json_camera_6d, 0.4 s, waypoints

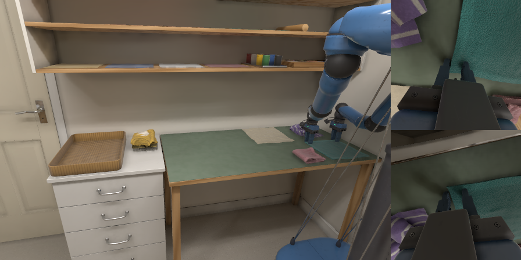R 987 64 1560, -1 95 32, 21 31 -93, 28. L 778 76 1519, 0 94 33, 20 32 -93, 28. Base. Camera 620, 2 -93 -36
{"right": {"position": [0.987, 0.064, 1.560], "rotation": [0.977, -0.062, 0.205, 0.214, 0.312, -0.925], "gripper": 0.028}, "left": {"position": [0.778, 0.076, 1.519], "rotation": [0.980, -0.061, 0.191, 0.200, 0.322, -0.925], "gripper": 0.028}, "base": [0.000, 0.000, 0.000]}

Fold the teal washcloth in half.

{"right": {"position": [0.987, 0.067, 1.562], "rotation": [0.978, -0.059, 0.199, 0.207, 0.324, -0.923], "gripper": 0.025}, "left": {"position": [0.777, 0.079, 1.522], "rotation": [0.978, -0.059, 0.202, 0.210, 0.326, -0.922], "gripper": 0.028}, "base": [0.000, 0.001, 0.000]}
